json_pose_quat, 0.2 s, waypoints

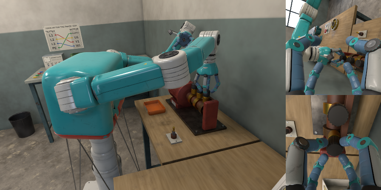R 534 -34 190, 1 -1 -100, 91 -41 1, 31, tips 0 -21 122, 23 0 122, 0 23 122, -22 0 122. L 453 153 351, -28 -90 -33, -86 39 -34, 60, tips 0 37 123, 37 0 123, 0 -37 123, -37 0 123. Base. Camera 320 -767 505, -8 91 -40, 100 6 -8
{"right": {"position": [0.534, -0.034, 0.190], "rotation": [0.006, 0.840, 0.543, 0.004], "gripper": 0.031, "thumb": [0.000, -0.021, 0.122], "index": [0.023, 0.000, 0.122], "middle": [0.000, 0.023, 0.122], "ring": [-0.022, 0.000, 0.122]}, "left": {"position": [0.453, 0.153, 0.351], "rotation": [0.395, 0.356, -0.735, 0.420], "gripper": 0.060, "thumb": [0.000, 0.037, 0.123], "index": [0.037, 0.000, 0.123], "middle": [0.000, -0.037, 0.123], "ring": [-0.037, 0.000, 0.123]}, "base": [0.000, 0.000, 0.000]}

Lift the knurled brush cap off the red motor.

{"right": {"position": [0.534, -0.033, 0.189], "rotation": [0.003, 0.951, 0.308, 0.005], "gripper": 0.036, "thumb": [0.000, -0.025, 0.123], "index": [0.025, 0.000, 0.123], "middle": [0.000, 0.024, 0.123], "ring": [-0.025, 0.000, 0.123]}, "left": {"thumb": [0.000, 0.036, 0.123], "index": [0.037, 0.000, 0.124], "middle": [0.000, -0.037, 0.124], "ring": [-0.037, 0.000, 0.124]}}
